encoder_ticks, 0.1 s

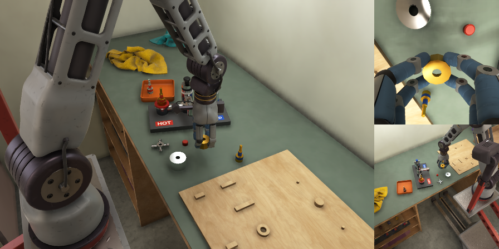R joints -15 23 128 0 30 -55, 692 108 68, -1 0 -100, 35 94 0, 17, tips 19 -16 146, 18 17 146, -18 18 146, -18 -18 146. Torso joints 393. Base. Camera 348 -484 690, 34 69 -64, 90 -44 -1
1879,2306,3506,2050,2384,1427,17,19,-16,146,18,17,146,-18,18,146,-18,-18,146,393,0,0,2048

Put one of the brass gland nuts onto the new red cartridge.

1825,2264,3481,2051,2452,1479,2,18,3,137,18,-11,132,-18,-9,133,-18,8,133,393,0,0,2048
